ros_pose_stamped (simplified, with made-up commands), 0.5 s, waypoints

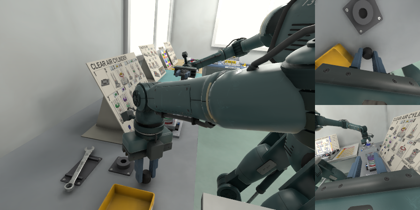R 424 -257 967, 12 99 -1, 99 -12 0, 34. L 456 251 808, 0 1 -100, -74 -67 -1, 27. Base. Camera 376 608 1143, 16 -92 -37, -98 -20 7
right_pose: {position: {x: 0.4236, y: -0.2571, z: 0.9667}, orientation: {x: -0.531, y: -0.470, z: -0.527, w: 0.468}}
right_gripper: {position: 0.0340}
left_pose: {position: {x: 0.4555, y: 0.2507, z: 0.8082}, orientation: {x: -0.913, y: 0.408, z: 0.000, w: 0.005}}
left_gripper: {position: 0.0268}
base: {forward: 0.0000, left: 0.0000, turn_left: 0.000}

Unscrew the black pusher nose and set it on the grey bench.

right_pose: {position: {x: 0.4240, y: -0.2562, z: 0.9665}, orientation: {x: -0.531, y: -0.471, z: -0.527, w: 0.468}}
left_pose: {position: {x: 0.4552, y: 0.2504, z: 0.7983}, orientation: {x: -0.911, y: 0.413, z: -0.001, w: 0.004}}
left_gripper: {position: 0.0000}
base: {forward: 0.0000, left: -0.0001, turn_left: 0.000}
